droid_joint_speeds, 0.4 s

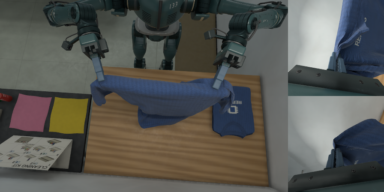R joints 115 50 -68 100 -111 62 -51, 566 -181 1504, 92 33 -20, -19 -7 -98, 3. L joints 127 51 -85 100 73 -54 -48, 567 177 1499, 92 -34 -21, -19 7 -98, 4. Torso joints 494. Base. Camera 730 -31 2018, -22 -2 -98, -7 100 -1

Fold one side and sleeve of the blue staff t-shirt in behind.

[0.01, -0.01, 0.00, -0.01, 0.01, 0.01, -0.01, 1.00, 0.00, 0.00, 0.01, 0.00, 0.00, -0.01, 0.00, 1.00, 0.000, -0.002, 0.000, 0.000]
